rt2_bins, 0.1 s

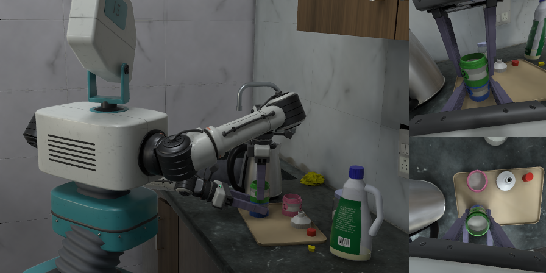R 528 -215 79, 0 0 -100, -87 -50 0, 63. L 532 -220 31, 59 -75 -31, -79 -62 0, 62. Base. Camera -936 -980 657, 81 54 -23, 56 -83 1

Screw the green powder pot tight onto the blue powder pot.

0 128 128 128 128 128 128 89 128 128 128 128 128 128 148 128 128 128
